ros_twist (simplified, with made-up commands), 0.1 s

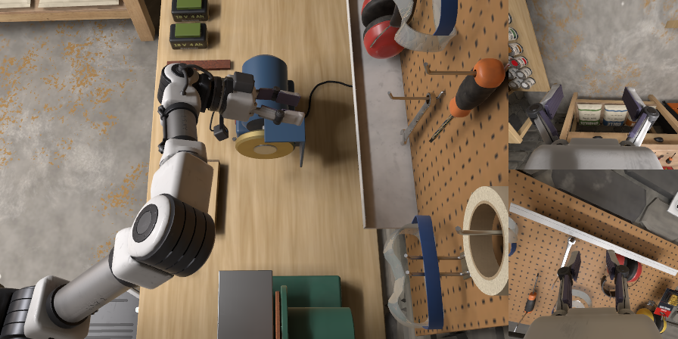R 455 -711 1337, -5 -95 -32, 91 9 -40, 44. L 680 247 1103, 0 0 -100, 0 100 0, 96. Camera 22 -674 2200, 34 4 -94, 0 -100 -4

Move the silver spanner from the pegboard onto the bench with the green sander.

right_twist: {linear: {x: -0.039, y: -0.115, z: 0.096}, angular: {x: -0.50, y: -0.50, z: -0.33}}
right_gripper: {position: 0.044}
left_twist: {linear: {x: 0.000, y: 0.000, z: 0.000}, angular: {x: 0.00, y: 0.00, z: 0.00}}
left_gripper: {position: 0.096}
